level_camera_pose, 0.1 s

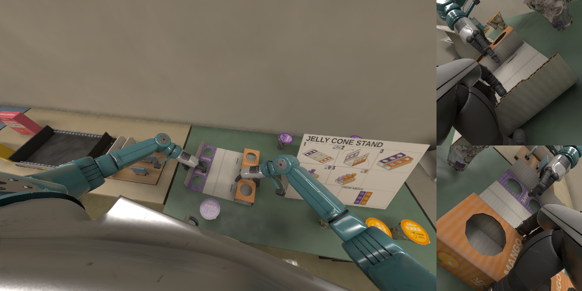R 126 635 263, -2 100 1, -96 -2 27, 56, tips 14 -4 125, 15 90 128, 6 45 63. L -103 651 323, 24 97 -7, -94 25 25, 36, tips 15 -11 110, 15 -81 111, 6 -43 75. Base. Head 19 53. Camera 667, 0 80 60, 100 0 0
R532659316498600501404498527056t500500500i500500500m500500500 L474663331524597493406525525036t500500500i500500500m500500500 B500500500 E500500

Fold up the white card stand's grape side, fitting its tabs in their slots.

R532661315500600500404500527041t502533502i501477500 L478664330521598494406522525036t500500502i500499502
